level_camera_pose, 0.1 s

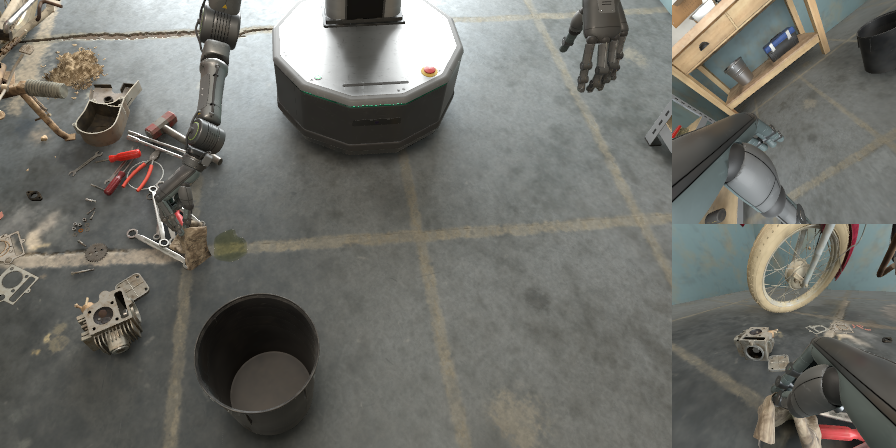R -401 1095 746, 15 80 -58, -95 -5 -32, 0, tips 19 48 149, 29 61 150, 8 59 150, -12 51 66, -26 50 60. L 536 735 943, 0 100 0, -8 0 100, 114, tips 18 13 147, 25 -124 148, 5 -125 149, -15 -125 145, -33 -123 122. Camera 1208, 0 82 57, 100 0 0
R400774437515580442405495468000t500500500i500500500m500500500r500500500l500500500 L634684486500600500492500600114t500500500i500500500m500500500r500500500l500500500

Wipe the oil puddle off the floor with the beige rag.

R409787438515580442405495468000t501529487i494485494m498486492l501500500
